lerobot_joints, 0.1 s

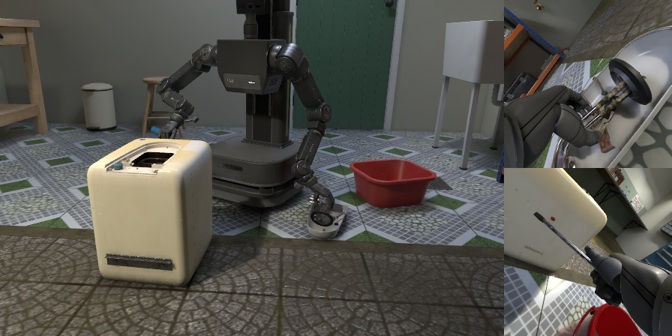R joints 10 58 -53 131 -5 -66 73, 399 -202 310, 18 0 -98, 98 0 18, 0, tips 53 82 66, 19 38 46, 5 26 54, -9 24 52, -24 36 63. L joints -38 15 -1 85 -31 -67 121, 93 413 52, -9 9 -99, 11 -99 -10, 34, tips 12 -16 105, 17 -62 105, 3 -62 106, -11 -63 102, -23 -65 92. Torso joints 228. Base. Camera 1641 1016 779, -80 -51 -31, -54 84 0
{"right_j1.pos": 9.9, "right_j2.pos": 58.3, "right_j3.pos": -52.8, "right_j4.pos": 131.4, "right_j5.pos": -4.6, "right_j6.pos": -66.2, "right_j7.pos": 73.3, "right_grip.pos": 0, "right_thumb_x.pos": 52.8, "right_thumb_y.pos": 81.7, "right_thumb_z.pos": 65.8, "right_index_x.pos": 19.1, "right_index_y.pos": 38.4, "right_index_z.pos": 46.0, "right_middle_x.pos": 4.7, "right_middle_y.pos": 25.6, "right_middle_z.pos": 53.7, "right_ring_x.pos": -8.8, "right_ring_y.pos": 23.5, "right_ring_z.pos": 52.5, "right_little_x.pos": -23.9, "right_little_y.pos": 36.0, "right_little_z.pos": 62.6, "left_j1.pos": -37.8, "left_j2.pos": 15.1, "left_j3.pos": -0.7, "left_j4.pos": 85.4, "left_j5.pos": -31.2, "left_j6.pos": -66.6, "left_j7.pos": 121.0, "left_grip.pos": 42, "left_thumb_x.pos": 12.3, "left_thumb_y.pos": -15.7, "left_thumb_z.pos": 104.5, "left_index_x.pos": 17.4, "left_index_y.pos": -62.1, "left_index_z.pos": 105.3, "left_middle_x.pos": 3.3, "left_middle_y.pos": -62.2, "left_middle_z.pos": 105.6, "left_ring_x.pos": -10.7, "left_ring_y.pos": -63.2, "left_ring_z.pos": 102.4, "left_little_x.pos": -23.1, "left_little_y.pos": -65.2, "left_little_z.pos": 91.8, "t1.pos": 227.7, "forward.pos": 0.0, "left.pos": 0.0, "turn_left.pos": 0.0}

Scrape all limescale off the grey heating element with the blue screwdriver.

{"right_j1.pos": 10.0, "right_j2.pos": 58.3, "right_j3.pos": -52.8, "right_j4.pos": 131.5, "right_j5.pos": -4.5, "right_j6.pos": -66.4, "right_j7.pos": 73.2, "right_grip.pos": 0, "right_thumb_x.pos": 53.8, "right_thumb_y.pos": 80.8, "right_thumb_z.pos": 66.8, "right_index_x.pos": 19.3, "right_index_y.pos": 41.5, "right_index_z.pos": 46.4, "right_middle_x.pos": 4.4, "right_middle_y.pos": 28.0, "right_middle_z.pos": 48.7, "right_ring_x.pos": -9.8, "right_ring_y.pos": 25.4, "right_ring_z.pos": 49.0, "right_little_x.pos": -24.0, "right_little_y.pos": 35.7, "right_little_z.pos": 60.0, "left_j1.pos": -37.8, "left_j2.pos": 15.1, "left_j3.pos": -0.7, "left_j4.pos": 85.4, "left_j5.pos": -31.2, "left_j6.pos": -66.6, "left_j7.pos": 121.0, "left_grip.pos": 33, "left_thumb_x.pos": 12.3, "left_thumb_y.pos": -19.6, "left_thumb_z.pos": 104.5, "left_index_x.pos": 17.4, "left_index_y.pos": -57.3, "left_index_z.pos": 105.3, "left_middle_x.pos": 3.3, "left_middle_y.pos": -56.3, "left_middle_z.pos": 105.6, "left_ring_x.pos": -10.6, "left_ring_y.pos": -57.3, "left_ring_z.pos": 102.4, "left_little_x.pos": -23.1, "left_little_y.pos": -60.3, "left_little_z.pos": 91.8, "t1.pos": 227.7, "forward.pos": 0.1, "left.pos": 0.1, "turn_left.pos": 0.0}
